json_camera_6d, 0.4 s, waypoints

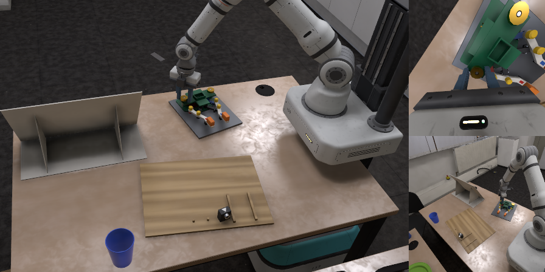R -80 -154 1668, -7 73 67, 92 31 -24, 36. Base. Camera 1076, 6 -74 -67
{"arm": {"position": [-0.080, -0.154, 1.668], "rotation": [0.382, -0.605, 0.699, 0.922, 0.307, -0.238], "gripper": 0.036}, "base": [0.000, 0.000, 0.000]}

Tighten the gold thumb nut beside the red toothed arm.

{"arm": {"position": [-0.080, -0.154, 1.668], "rotation": [0.059, -0.673, 0.738, 0.996, 0.091, 0.003], "gripper": 0.001}, "base": [0.000, 0.000, 0.000]}
